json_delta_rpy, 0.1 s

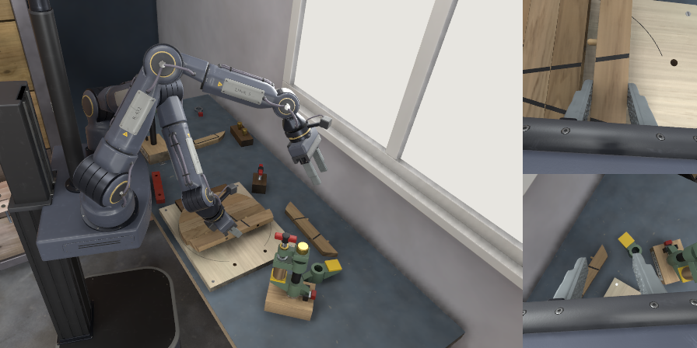R 631 -288 330, 45 -35 -82, -62 -78 0, 55. L 422 -197 62, 54 18 -82, 31 -95 0, 40. Base. Camera 173 -1098 1020, 26 74 -61, 96 -27 9

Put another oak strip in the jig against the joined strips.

{"left": {"position": {"x": 0.1, "y": 1.0, "z": -6.1}, "grip": 0.28}}
